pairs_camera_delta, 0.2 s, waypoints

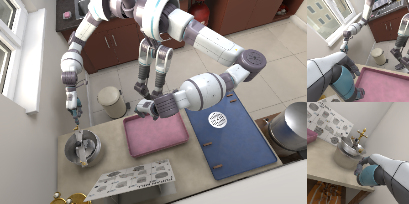R -508 83 1180, 8 71 70, -7 70 -71, 0, tips 45 96 117, 40 136 149, 8 50 80. L -21 72 911, 9 51 85, 89 35 -31, 41, tips 21 -27 153, 29 -89 154, 6 -89 154. Base. Camera 1113, -9 -50 -86

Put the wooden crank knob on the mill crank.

R: position x=-1 y=+1 z=+1 rotation rx=+0.1 ry=+0.0 rz=+0.0 thumb thumb_x=+0 thumb_y=+0 thumb_z=+0 middle middle_x=+0 middle_y=+0 middle_z=+0 | L: position x=+9 y=-3 z=+2 rotation rx=-0.1 ry=-0.7 rz=-1.0 grip=+1 thumb thumb_x=+0 thumb_y=+0 thumb_z=+0 index index_x=+0 index_y=+0 index_z=+0 middle middle_x=+0 middle_y=+0 middle_z=+0 | base forward=+0 left=+0 turn_left=+0.0
